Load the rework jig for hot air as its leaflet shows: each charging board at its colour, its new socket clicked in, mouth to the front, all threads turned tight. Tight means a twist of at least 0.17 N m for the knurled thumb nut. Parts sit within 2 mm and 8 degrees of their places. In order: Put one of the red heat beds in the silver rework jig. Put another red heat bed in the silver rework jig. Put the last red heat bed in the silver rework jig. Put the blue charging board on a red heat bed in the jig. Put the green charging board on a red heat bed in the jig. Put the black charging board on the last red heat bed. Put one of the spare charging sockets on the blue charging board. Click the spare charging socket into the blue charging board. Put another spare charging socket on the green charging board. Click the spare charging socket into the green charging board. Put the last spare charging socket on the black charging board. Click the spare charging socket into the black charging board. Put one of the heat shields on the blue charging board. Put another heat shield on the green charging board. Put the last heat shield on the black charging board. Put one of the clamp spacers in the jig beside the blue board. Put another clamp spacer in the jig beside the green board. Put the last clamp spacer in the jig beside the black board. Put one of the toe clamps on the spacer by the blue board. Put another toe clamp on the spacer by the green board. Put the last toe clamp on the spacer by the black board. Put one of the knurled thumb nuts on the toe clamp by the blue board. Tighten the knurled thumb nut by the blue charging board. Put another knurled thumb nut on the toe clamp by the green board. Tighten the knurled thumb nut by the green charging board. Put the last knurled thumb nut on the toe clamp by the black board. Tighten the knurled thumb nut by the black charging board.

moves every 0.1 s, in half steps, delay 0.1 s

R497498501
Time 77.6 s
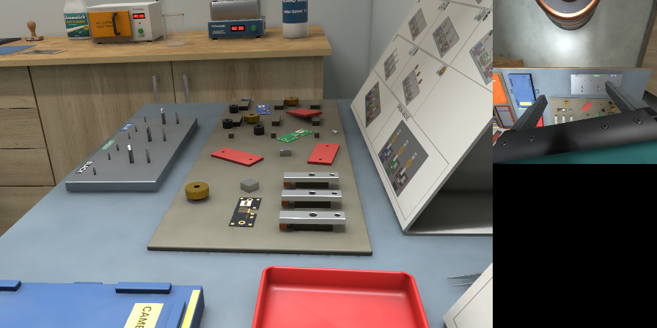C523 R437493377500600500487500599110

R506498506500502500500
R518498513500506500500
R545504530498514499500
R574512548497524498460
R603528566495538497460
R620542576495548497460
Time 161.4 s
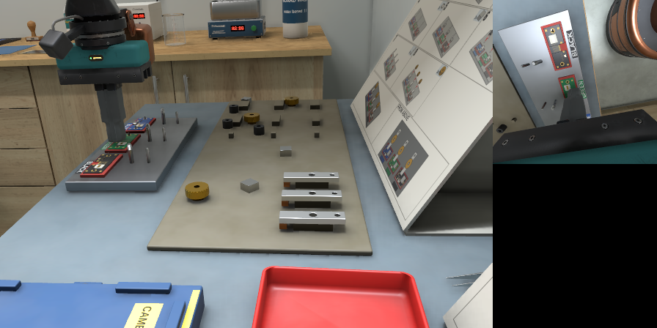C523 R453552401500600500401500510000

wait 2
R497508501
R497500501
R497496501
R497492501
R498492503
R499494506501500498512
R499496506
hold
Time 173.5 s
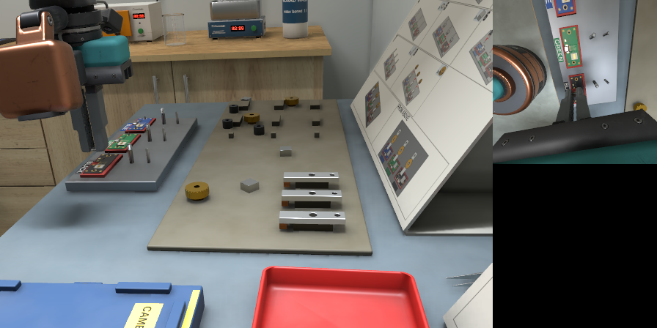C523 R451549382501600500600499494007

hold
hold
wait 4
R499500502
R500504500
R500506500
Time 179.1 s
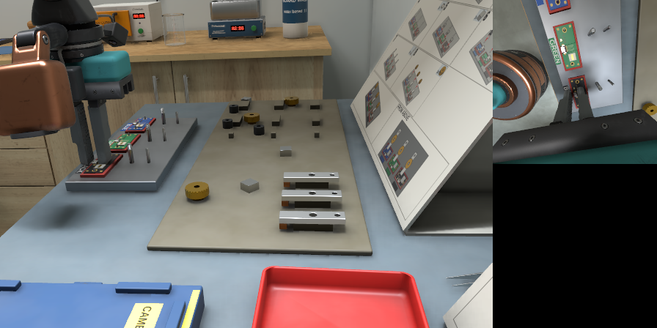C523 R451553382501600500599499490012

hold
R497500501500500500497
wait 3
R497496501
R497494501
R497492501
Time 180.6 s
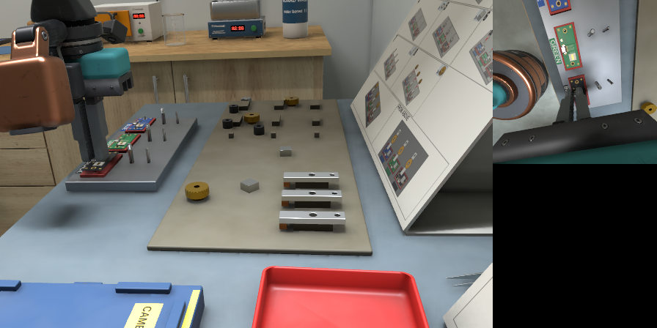C523 R451552382501600500600499490007

R497502501
hold
R500504500
hold
R497500501502500501505
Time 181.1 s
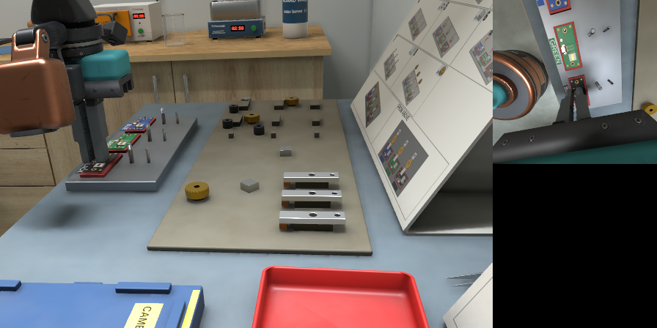C523 R451553382501600500600499490007

R497498501
R497498501500500500500
hold
hold
hold
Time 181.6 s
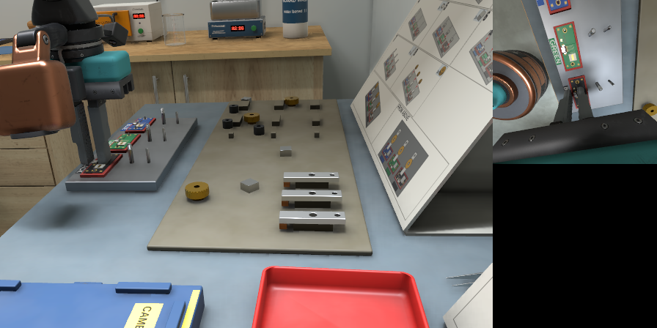C523 R451553382500600500600500490012

R498486499
R501474503
R509458515500502500500
R520452536500504500500
R542460566500508500500
R559476595500510500510
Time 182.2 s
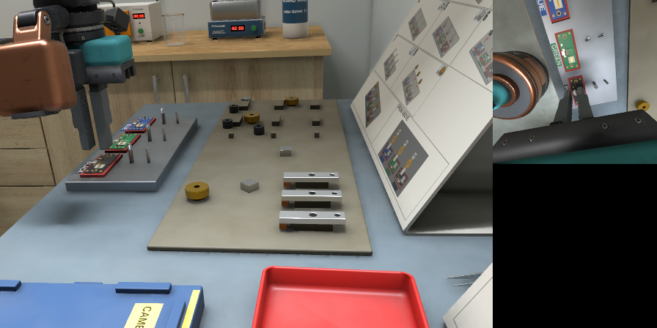C523 R453547384500600500599500489012

R572490615500514500500
R580496626500516500500
R582496630502518501500
R583496633502518501500
R583498633503518499500
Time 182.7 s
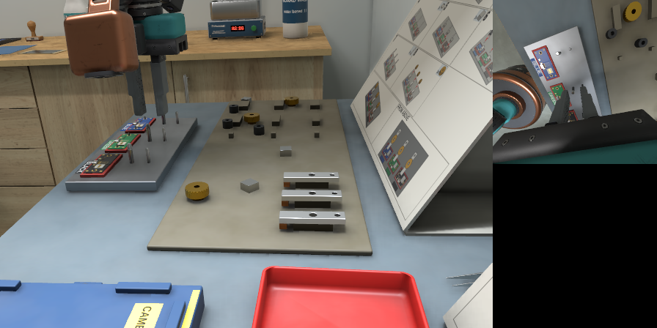C523 R467544407500600499598500479022

R584498634501518498500
R585498632501520498500
R584498631501520498500
R583504629503518499500
R577510623503514499500
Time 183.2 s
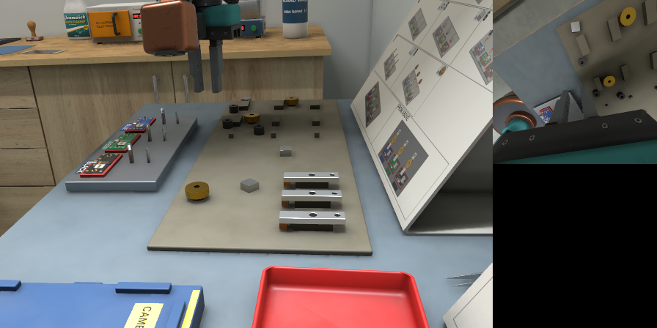C523 R485544436500600499594500466022

R565522601503510499500
R547532576501508498500
R527532545
R512524519
R504514505
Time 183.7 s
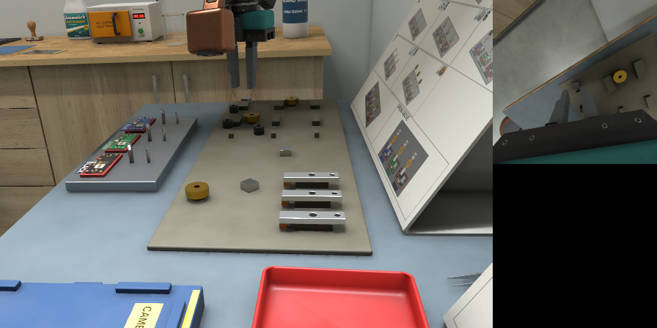C523 R498549456500600499591500458022

hold
R498500499502500501500
hold
hold
hold
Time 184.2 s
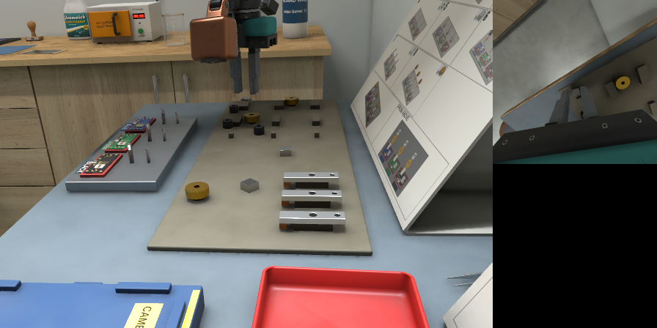C523 R499552457500600500591500458022

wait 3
R499496494
hold
R499496494
hold
hold
R499500497
R499504497
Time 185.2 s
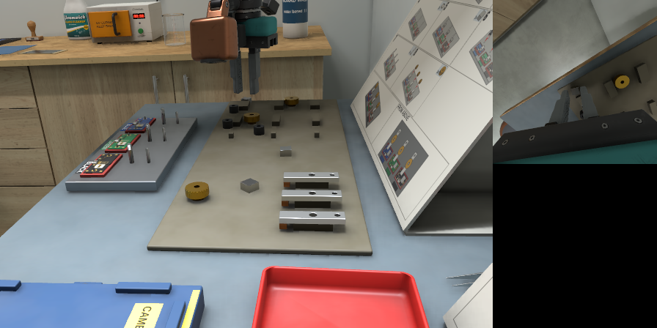C523 R499551457500600500591500458022

R499510497
R497516498
R497516498
R498512499
hold
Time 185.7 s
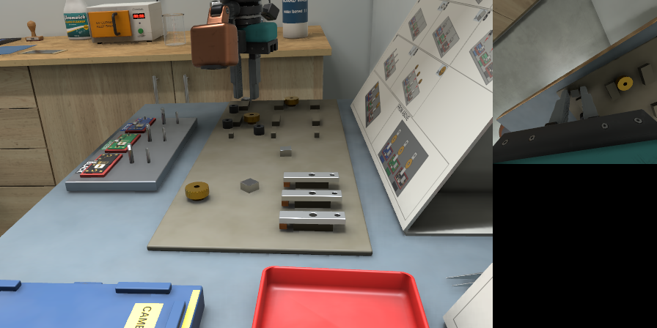C523 R499554456500600500591500458022

hold
hold
R498496496500500500497
hold
R499496497500500500497
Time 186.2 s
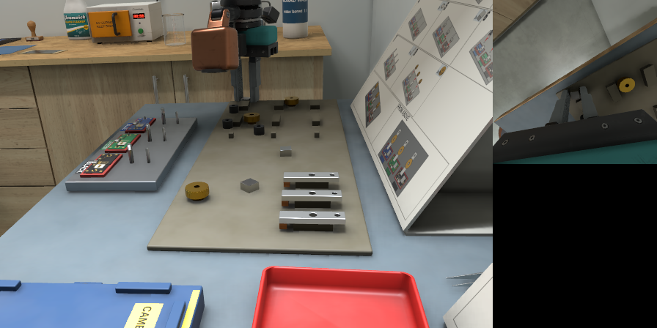C523 R499555456500600500591500458019

R498496499
R498498499500500500497
hold
R498496499500500500497
hold
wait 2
